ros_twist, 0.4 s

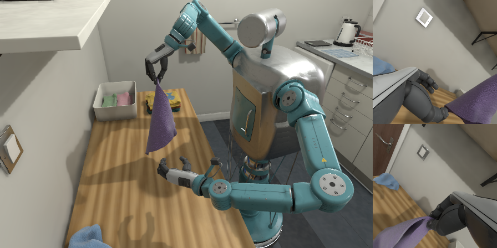R 520 -14 413, 8 1 -100, 99 9 8, 0, tips 16 40 124, 22 50 126, 4 44 123. L 506 219 206, 0 -98 -18, -100 0 0, 47, tips 15 -16 124, 21 -78 125, 4 -78 125. Base. Camera 604 815 772, -20 -80 -56, -97 24 0

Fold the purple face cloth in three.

right_twist: {linear: {x: 0.000, y: 0.000, z: 0.000}, angular: {x: 0.00, y: 0.00, z: 0.00}}
right_gripper: {position: 0.000}
right_thumb: {thumb_x: 0.000, thumb_y: 0.000, thumb_z: 0.000}
right_index: {index_x: 0.000, index_y: 0.000, index_z: 0.000}
right_middle: {middle_x: 0.000, middle_y: 0.000, middle_z: 0.000}
left_twist: {linear: {x: 0.000, y: 0.000, z: 0.000}, angular: {x: 0.00, y: 0.00, z: 0.00}}
left_gripper: {position: 0.047}
left_thumb: {thumb_x: 0.000, thumb_y: 0.000, thumb_z: 0.000}
left_index: {index_x: 0.000, index_y: 0.000, index_z: 0.000}
left_middle: {middle_x: 0.000, middle_y: 0.000, middle_z: 0.000}
cmd_vel: {linear: {x: 0.000, y: 0.000}, angular: {z: 0.000}}
